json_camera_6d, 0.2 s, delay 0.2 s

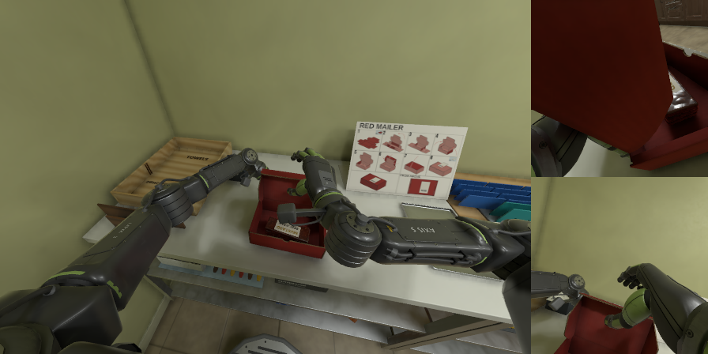R 74 -7 460, -32 3 95, 19 -98 9, 71, tips 15 4 125, 21 90 125, 3 89 125, -12 90 122, -27 90 109. L 62 102 699, 15 81 56, -97 2 24, 96, tips 15 12 123, 21 -105 124, 4 -106 126, -13 -107 122, -28 -103 103. Base. Camera 580, 0 -75 -66
{"right": {"position": [0.074, -0.007, 0.460], "rotation": [-0.930, -0.205, -0.305, 0.186, -0.978, 0.090], "gripper": 0.071, "thumb": [0.015, 0.004, 0.125], "index": [0.021, 0.090, 0.125], "middle": [0.003, 0.089, 0.125], "ring": [-0.012, 0.090, 0.122], "little": [-0.027, 0.090, 0.109]}, "left": {"position": [0.062, 0.102, 0.699], "rotation": [-0.187, 0.580, -0.793, -0.970, 0.017, 0.242], "gripper": 0.096, "thumb": [0.015, 0.012, 0.123], "index": [0.021, -0.105, 0.124], "middle": [0.004, -0.106, 0.126], "ring": [-0.013, -0.107, 0.122], "little": [-0.028, -0.103, 0.103]}, "base": [0.000, 0.000, 0.000]}

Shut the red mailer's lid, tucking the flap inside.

{"right": {"position": [0.094, -0.036, 0.469], "rotation": [-0.803, -0.381, -0.458, 0.207, -0.899, 0.385], "gripper": 0.071, "thumb": [0.015, 0.004, 0.125], "index": [0.021, 0.090, 0.125], "middle": [0.003, 0.089, 0.125], "ring": [-0.012, 0.090, 0.121], "little": [-0.028, 0.092, 0.108]}, "left": {"position": [0.062, 0.102, 0.699], "rotation": [-0.186, 0.581, -0.792, -0.970, 0.017, 0.241], "gripper": 0.096, "thumb": [0.015, 0.012, 0.123], "index": [0.021, -0.105, 0.125], "middle": [0.004, -0.106, 0.126], "ring": [-0.013, -0.107, 0.122], "little": [-0.028, -0.104, 0.102]}, "base": [0.000, 0.000, 0.000]}
